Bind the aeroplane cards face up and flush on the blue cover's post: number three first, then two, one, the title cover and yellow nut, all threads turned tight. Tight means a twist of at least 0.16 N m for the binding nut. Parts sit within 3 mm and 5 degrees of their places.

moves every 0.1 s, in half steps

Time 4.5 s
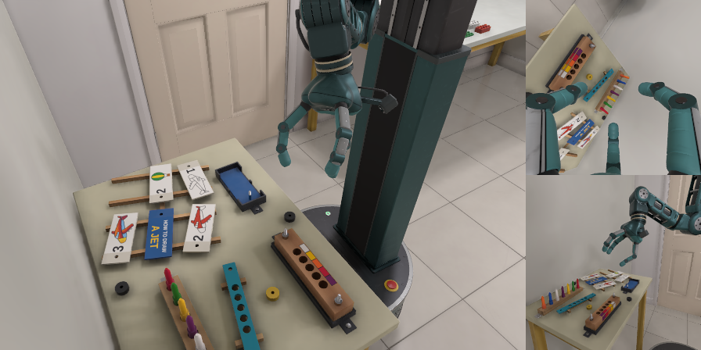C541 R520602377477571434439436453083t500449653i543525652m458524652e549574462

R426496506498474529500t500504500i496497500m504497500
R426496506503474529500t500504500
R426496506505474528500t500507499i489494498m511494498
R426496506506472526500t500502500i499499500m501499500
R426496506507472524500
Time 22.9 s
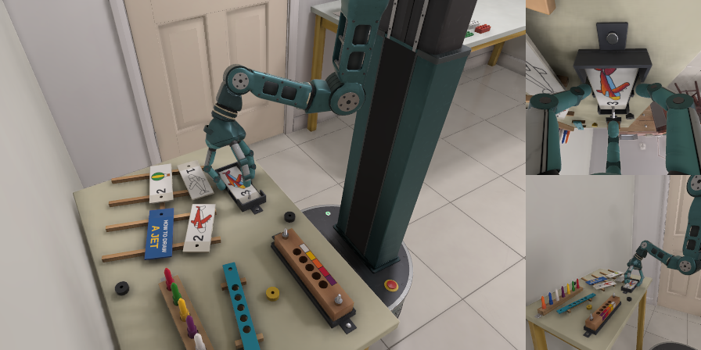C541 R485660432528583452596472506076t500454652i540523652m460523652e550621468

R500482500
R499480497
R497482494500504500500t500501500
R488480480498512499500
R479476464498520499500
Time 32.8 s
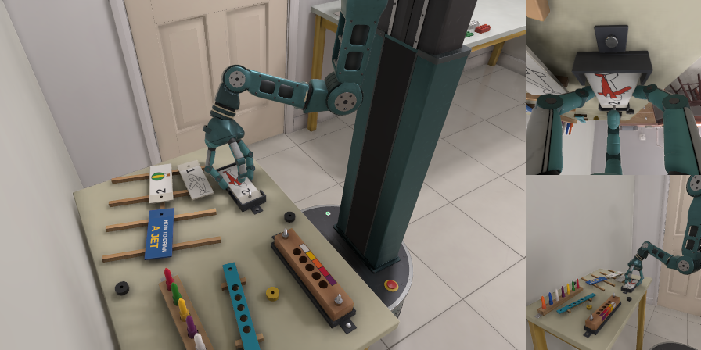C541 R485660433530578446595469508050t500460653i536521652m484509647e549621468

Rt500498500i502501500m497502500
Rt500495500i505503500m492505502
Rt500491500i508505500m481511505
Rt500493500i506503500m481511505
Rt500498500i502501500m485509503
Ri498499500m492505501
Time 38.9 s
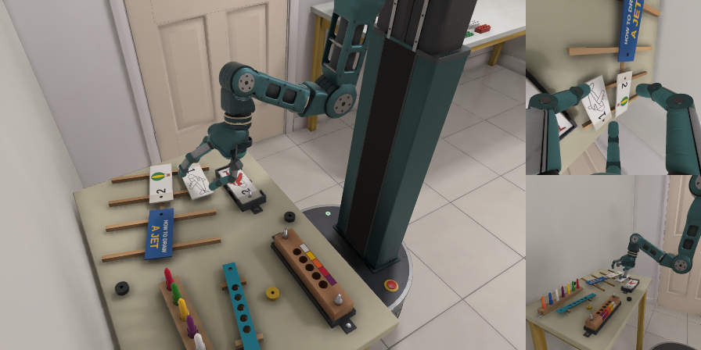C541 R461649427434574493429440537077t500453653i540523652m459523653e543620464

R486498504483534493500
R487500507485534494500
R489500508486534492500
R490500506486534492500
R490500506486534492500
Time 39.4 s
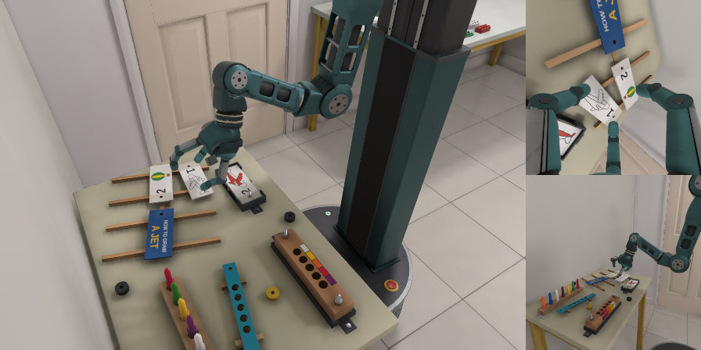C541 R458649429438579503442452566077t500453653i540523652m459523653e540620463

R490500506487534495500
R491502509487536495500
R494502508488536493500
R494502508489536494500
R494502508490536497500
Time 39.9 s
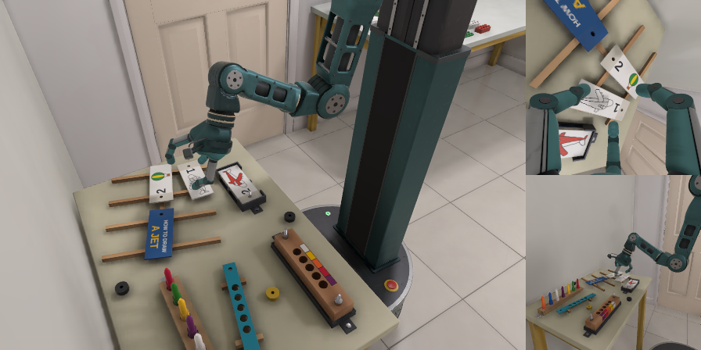C541 R456649431446583514467464587077t500453653i540523652m459523653e538619462

R494502506490536497500
R494502506490536497500
R496502507490536497500
R498502508492536498500
R496502507492538498500
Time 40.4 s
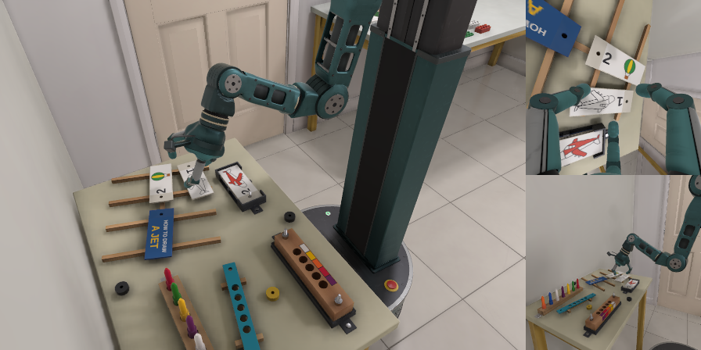C541 R455650434455586524499472596077t500453653i540523652m459523653e538619462

R497502505492538498500
R500502504494538499500
R502502505496538498500
R502502505496538498500
R500502504496538500500
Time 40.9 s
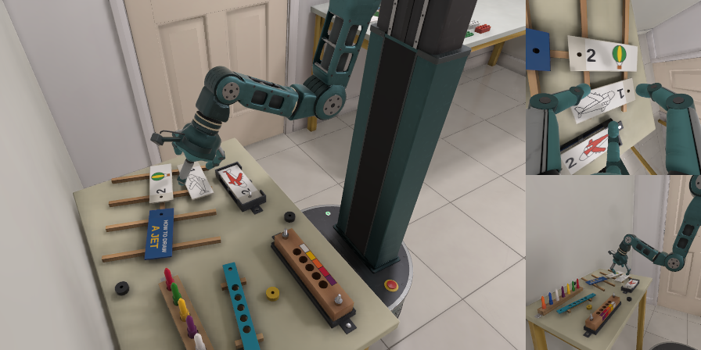C541 R456651435467588534533477591077t500453653i540523652m459523653e536619460

R500502504496538500500
R502502505498538499500
R503502504498534499500
R502502501500522500500
hold
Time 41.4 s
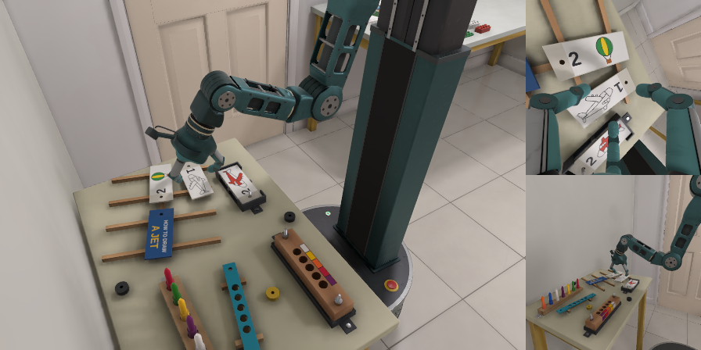C541 R456651436478589540558478579077t500453653i540523652m459523653e533618458

hold
R501498503499514497500
R503498504499530497500
R501500503501530498500
R502502501501522498500
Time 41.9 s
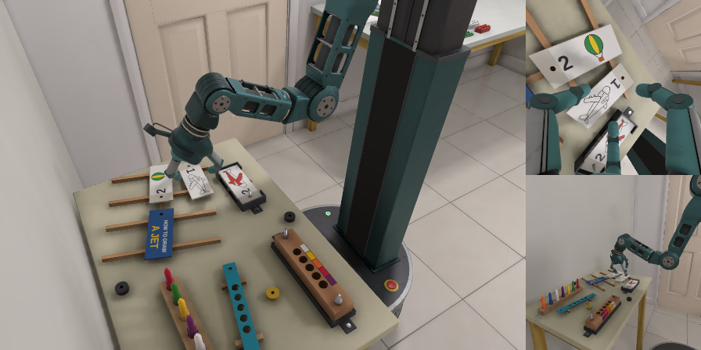C541 R457651437488589543571477567077t500453653i540523652m459523653e531617456

hold
hold
hold
hold
hold
R500514500500502500500t500501500
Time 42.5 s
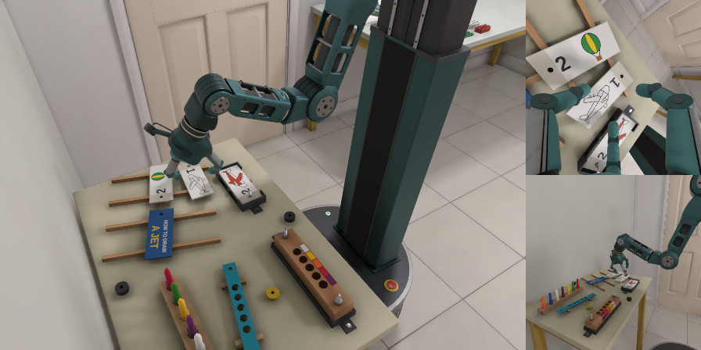C541 R457651437489589544572477565077t500453653i540523652m459523653e530617455

R502530501
R502536501
R502534501
R500524500
R500514500
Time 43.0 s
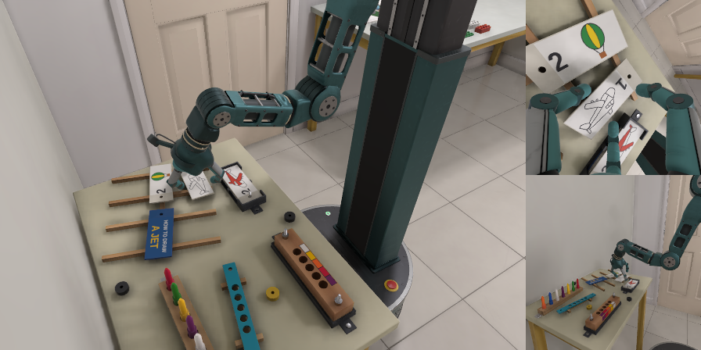C541 R457660437490589544573477564077t500453653i540523652m459523653e532617456

R500508500
R500504500
hold
hold
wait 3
R501502498501500503500t500506500i495497500m505497500
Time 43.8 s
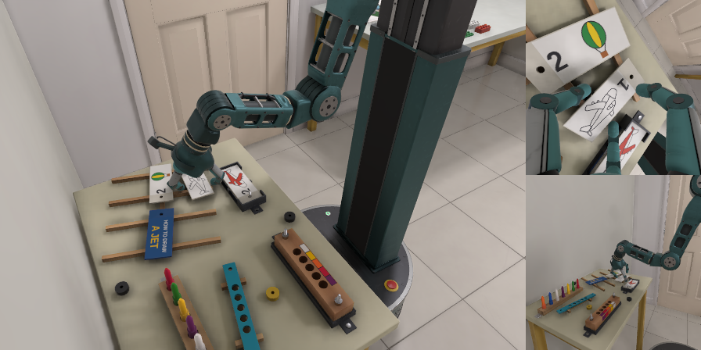C541 R457661437489589544573477564077t500453653i540523652m460523653e532618456

R502504496501498503500t500511500i490494500m510494500
Rt500512500i490494500m511494500
Rt500501500i499499500m501499500
R500500500t500505498i496497498m507496497
Rt500510496i490494496m515492495
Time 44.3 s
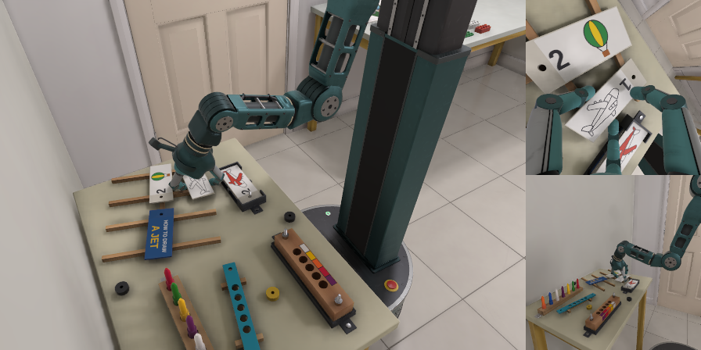C541 R457661437488589544573478565061t500460653i531518652m465520652e533618456

Rt500515495i485491494m519489493
Rt500514496i488493496m517490495
Rt500516496i491495497m520489494
Ri496498499
Ri498499500
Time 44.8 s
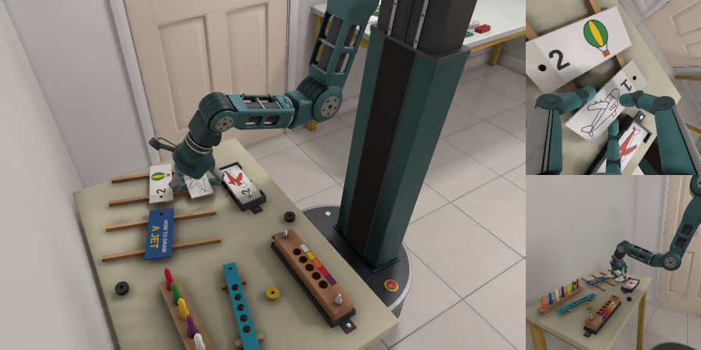C541 R457661437488589544573478565048t500462652i516509647m466520652e533618456

R500494500e500494500
R500482500e500482500
R500470500e500470500
R500460500e498462499
R500452500e498458499
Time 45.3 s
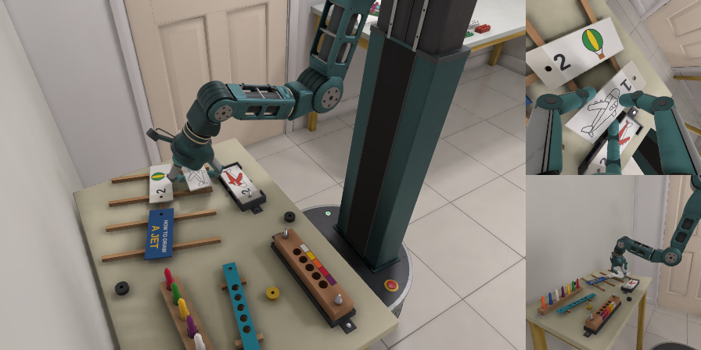C541 R457654437488589544573478565048t500462652i516509647m466520652e533612456

R500450500e498458499
R500456500e498460499
R500460500e498460499
R500460500e500460500
R500460500e500460500
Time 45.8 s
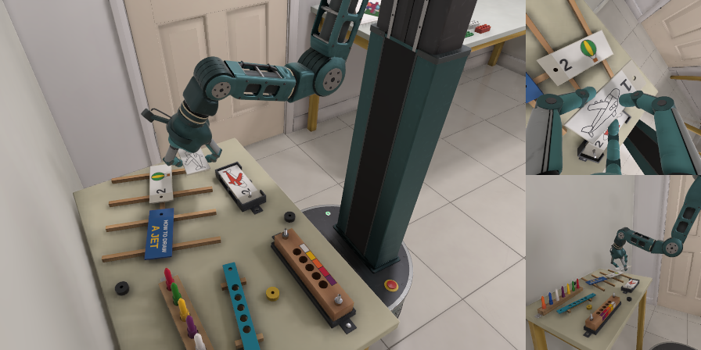C541 R457641437488589544573478565048t500462652i516509647m466520652e533601456

R500458500e500460500
R500462500e500460500
R500462500e500460500
R500462500e500460500
R500460500e500460500
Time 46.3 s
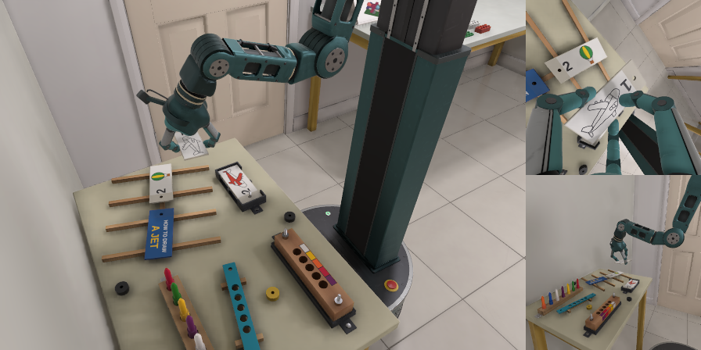C541 R457630437488589544573478565048t500462652i516509647m466520652e533590456

R500458500e500460500
R500460500e500460500
R500462500e500460500
R500464500e500460500
R500470500e502460501
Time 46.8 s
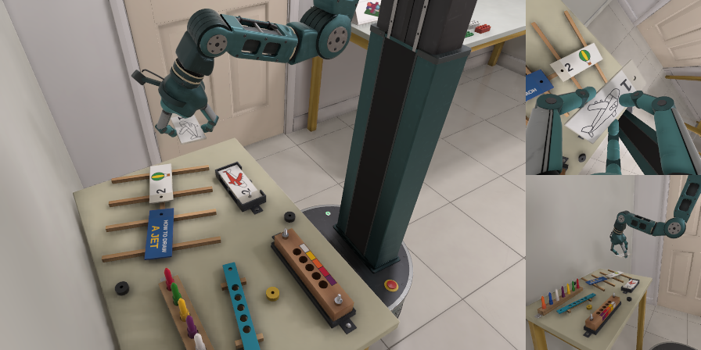C541 R457620437488589544573478565048t500462652i516509647m466520652e533578456

R500480500e502470501
hold
hold
hold
hold
hold
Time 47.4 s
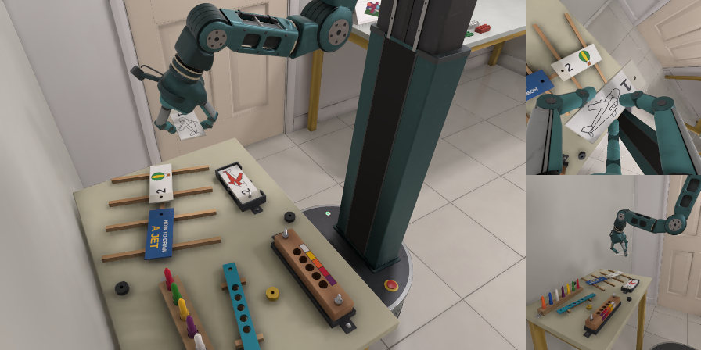C541 R457618437488589544573478565048t500462652i516509647m466520652e533575456

R503502499500496500500
R506506501500490500500
R510512503500480500500
R512516502499472502500
R515518501497466501500
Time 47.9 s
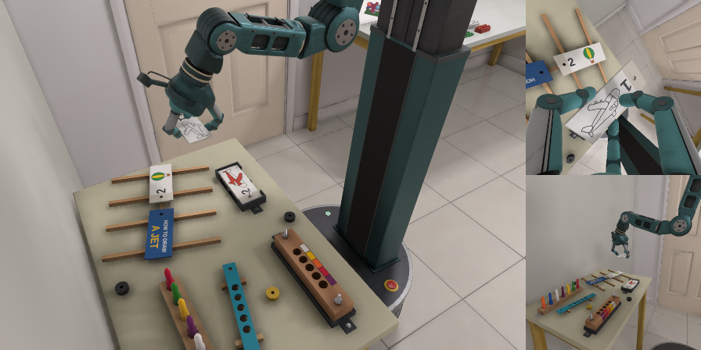C541 R459621437480589541560478577048t500462652i516509647m466520652e537576459

R515518501497466501500
R517518502499466502500
R518518501499466502500
R518520501499466502500
R518520501499464502500
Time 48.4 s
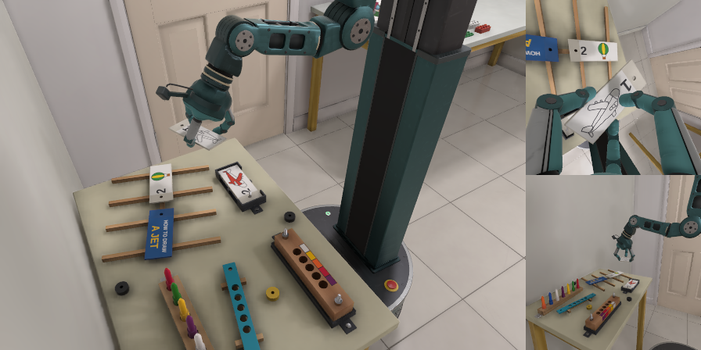C541 R464627437467589531532480592048t500462652i516509647m466520652e546577465

R515520501500464500500
R515522501500466500500
R515524501500466500500
R514524499500466500500
R513526500500466500500
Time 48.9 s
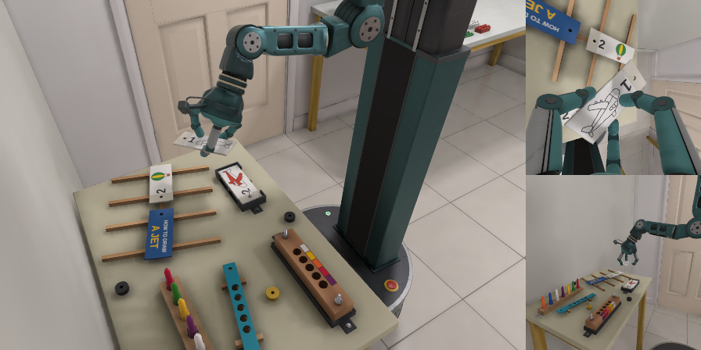C541 R468633436458589519501480598048t500462652i516509647m466520652e553578468

R512526499502464501500
R510526498500464500500
R507526499500466500500
R504526500500466500500m520490494
R503524499500466500500m520490494
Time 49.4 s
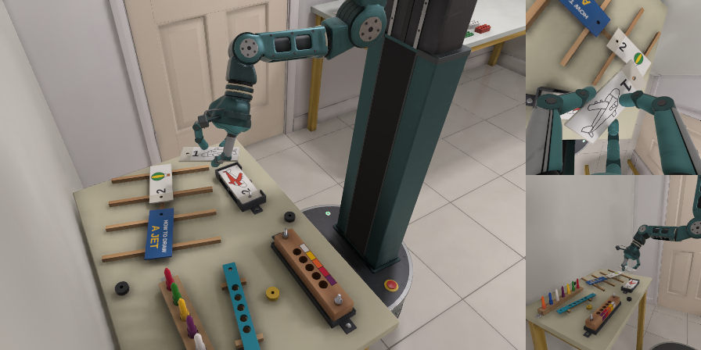C541 R470640436454589504468480593048t500462652i516509647m466520652e554578468

R500522500499466502500m520490494
R497522501499466502500m520490494
R497520501500464500500m520490494
R496518503500464500500m521490494
R495518504500466500500m521490494
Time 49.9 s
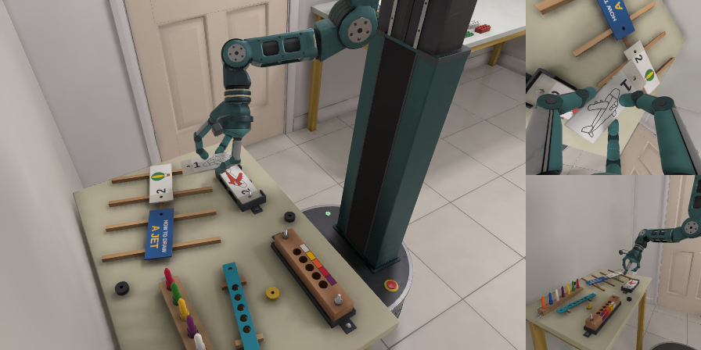C541 R469646436454588488440480577048t500462652i516509647m466520652e549578467

R494514503500466500500m521490494
R495512504500466500500m521490494
R495510504502466501500m521490494
R497508505502466501500m521490494
R497506505501466498500m521490494
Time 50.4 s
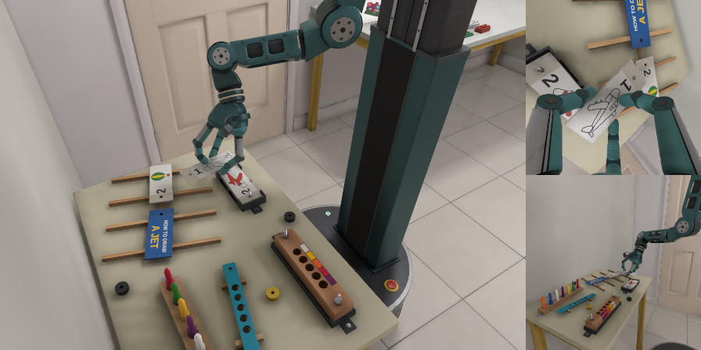C541 R468649437460588474418479553048t500462652i516509647m466520652e541577467

R498504504501466498500m521490494
R500504504503466499500m521490494
R503502504503466499500m521490494
R504500502500466500500m521490494
R506500501500466500500m521490494
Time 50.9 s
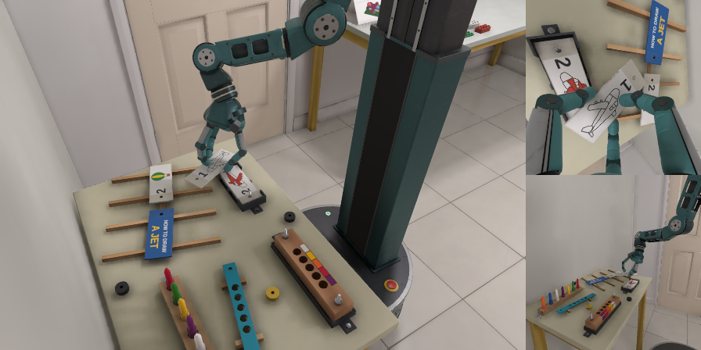C541 R469650437471588463405479524048t500462652i516509647m466520652e533575467

R507498499501466498500m521490494
R508498498503464499500m521490493
R509500496502464501500m521490493
R509500496500466500500m521490493
R512500495500466500500m521490493
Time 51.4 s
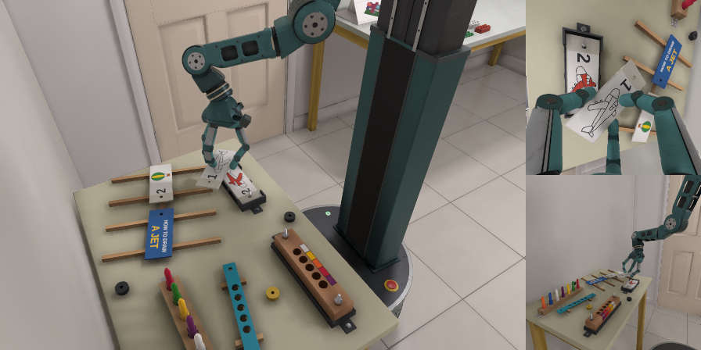C541 R472650436485589456403479491048t500462652i516509647m466520652e526574466

R513500493500466500500m521490494
R513502493499466502500m521490494
R514504494499466502500m521490493
R513502493501466503500m521490493
R513502493502466501500m521490493
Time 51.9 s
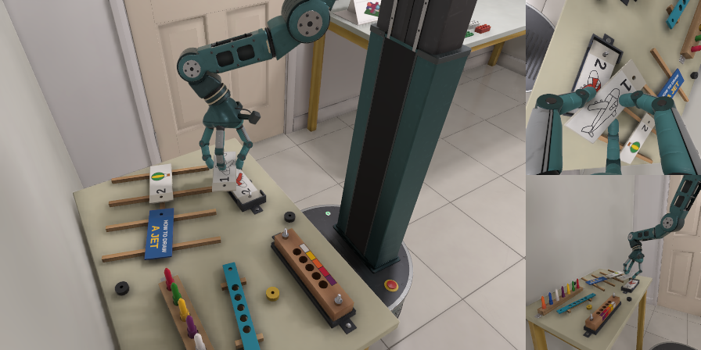C541 R476650434499588453411477460048t500462652i516509647m466520652e523573464

R514504494502466501500m521490493
R515506497500466500500m521490493
R514506496500466500500m521490493
R513506498502466501500m521490493
R513506500502470501500m521490493
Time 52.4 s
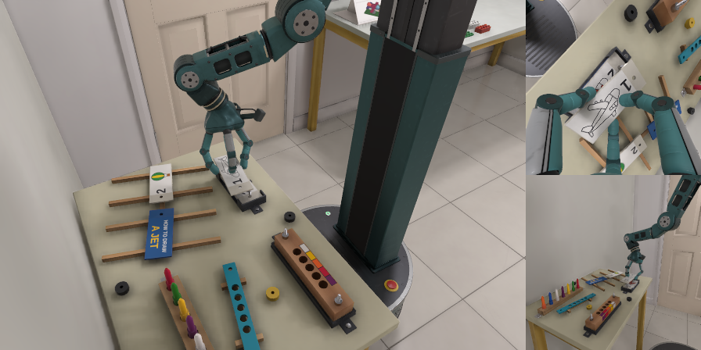C541 R481652434513589456429477433048t500462652i516509647m466520652e520571461

R512504499500478500500m521491493
R505502498500486500500m521491493
R502500501m521491494
R500500500500498500500m521491494
R500500500m521491494
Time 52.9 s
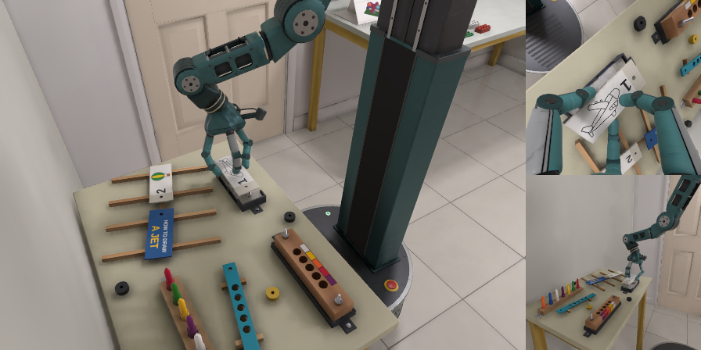C541 R482652434518589457436477427048t500462652i516509647m466520652e519571460

Rm521491493
Rm521491493
Rm521491493
Rm521491494
Rm521491494
Rm521491494
R504502500497500501500m521491493
R507504499496500500500m521491493
R507506499m521491493
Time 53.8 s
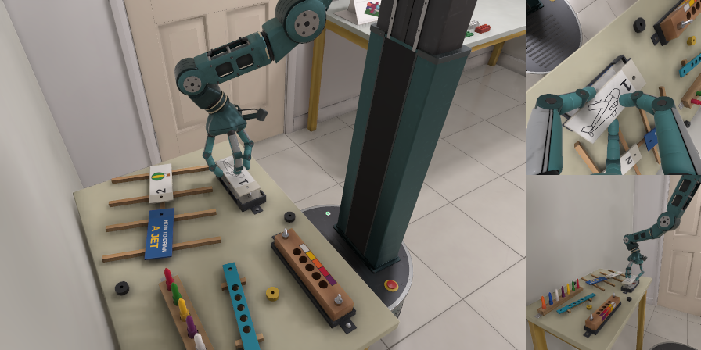C541 R483653433517588456436476427048t500462652i516509647m466520652e520571460

R507508499498498499500m521491493
R506508501498498499500m521491494
R502506501498500499500m521491494
R500504500m521491494
R500506500m521491493
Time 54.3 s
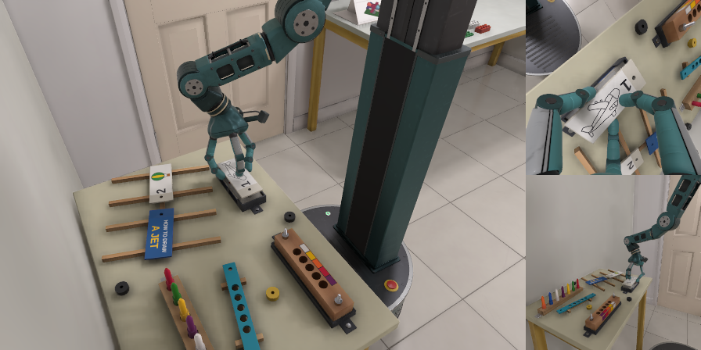C541 R484655433518587455436475427048t500462652i516509647m466520652e520571460

R500506500m521491493
R500506500m521491493
R500506500m521491493
R498506499m521491493
Rm521491494
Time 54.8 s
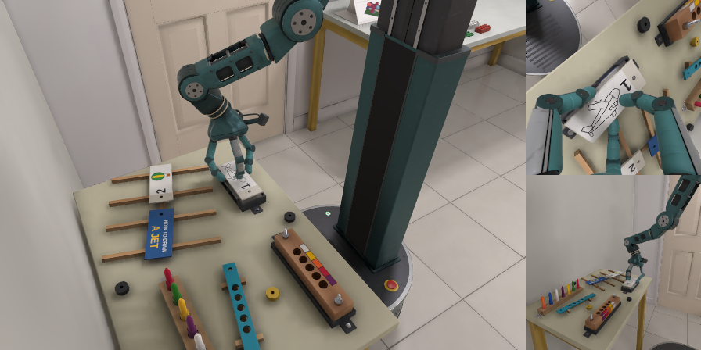C541 R484657433518587455436475427048t500462652i516509647m466520652e518570460

Rm521491494
Rm521491494
Rm521491493
R502500501m521491493
R502502501m521491493
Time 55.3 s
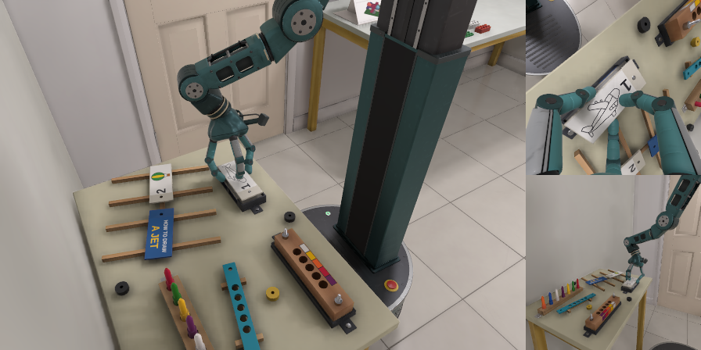C541 R484657433518587455436476427048t500462652i516509647m466520652e518570460

R503506499m521491493
R501508498m521491493
R500508500m521491494
R500508500m521491494
R500510500m521491493
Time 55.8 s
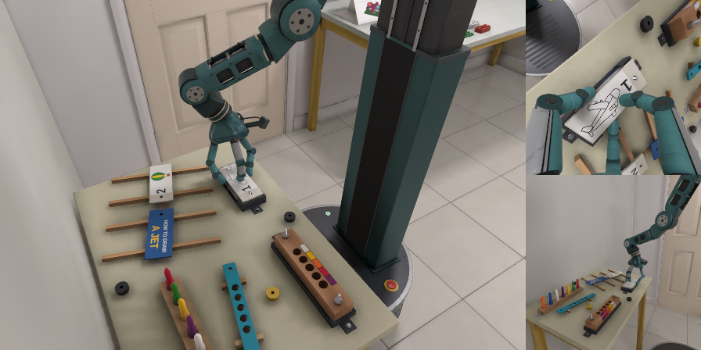C541 R484659433519587455436476427048t500462652i516509647m466520652e517570460

R498508499m521491493
R498506499m521491493
R500504500m520492494
Rm520492494
Rm520492494
Rm520492494
Rm520492494
R498502499m520492494
Rt500510497m515494496
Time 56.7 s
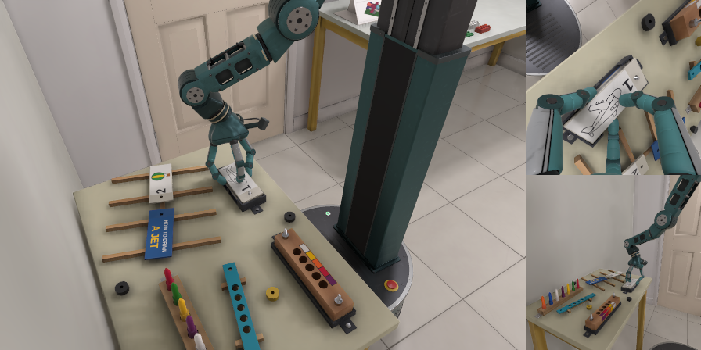C541 R484659433518587455436476427046t500463652i516509647m467519652e516569459

R498502499t500504499m505498499
Rt500499500m499500500
Rt500499500i501501500
Rt500498500i502501500m499501500
Rt500498500i503502500m499501500
Rt500494500i508505502m495503500
